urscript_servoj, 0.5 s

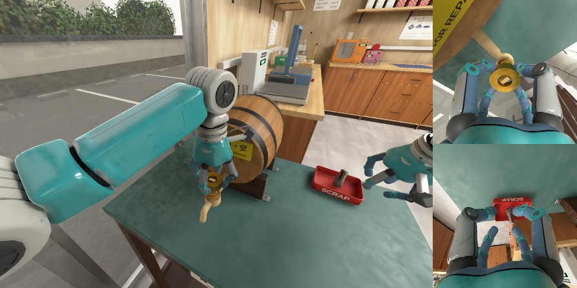R joints 21 57 -38 105 42 -73 27, 447 -384 154, 33 -7 -94, 92 26 30, 40, tips 0 -27 123, 27 0 123, 0 27 123, -27 0 123. L joints 38 -5 -31 74 18 -106 114, 435 20 162, 0 0 -100, -35 -94 0, 42, tips 0 27 122, 27 0 122, 0 -28 122, -28 0 122. Torso joints 653. Base. Head 2 34. Camera 162 2 450, 83 3 -56, 3 -100 0
servoj([0.3693, 0.9943, -0.6603, 1.8249, 0.7321, -1.2739, 0.4691]) # right
rq_move(174) # right
set_thumb([0.000, -0.027, 0.123]) # right
set_index([0.027, 0.000, 0.123]) # right
set_middle([0.000, 0.027, 0.123]) # right
set_ring([-0.027, 0.000, 0.123]) # right
servoj([0.6699, -0.0878, -0.5496, 1.2977, 0.3205, -1.8450, 1.9957]) # left
rq_move(171) # left
set_thumb([0.000, 0.027, 0.122]) # left
set_index([0.027, 0.000, 0.122]) # left
set_middle([0.000, -0.028, 0.122]) # left
set_ring([-0.028, 0.000, 0.122]) # left
set_torso([0.653])
set_base([0.000, 0.000, 0.0000])
set_head([0.0333, 0.5921])

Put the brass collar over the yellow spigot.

servoj([0.6587, -0.0904, -0.5559, 1.2700, 0.3129, -1.8098, 1.9886]) # left
rq_move(200) # left
set_thumb([0.000, 0.003, 0.110]) # left
set_index([-0.006, 0.000, 0.103]) # left
set_middle([-0.001, 0.006, 0.102]) # left
set_ring([0.007, 0.000, 0.102]) # left
set_base([0.000, 0.000, 0.0003])
set_head([0.0344, 0.5907])
